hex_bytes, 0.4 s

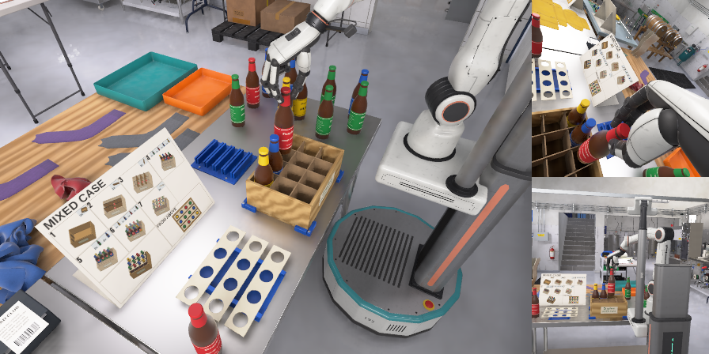R 60 512 839, -1 100 -3, -96 -2 -27, 20, tips 22 46 176, 34 87 178, 8 89 178, -14 61 79, -31 59 72. Base. Camera 859, 0 71 70, 100 0 0

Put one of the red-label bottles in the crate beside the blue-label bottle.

7F87CD95880F7E87E5F62800800800800800800800800800800800800800800800800800800
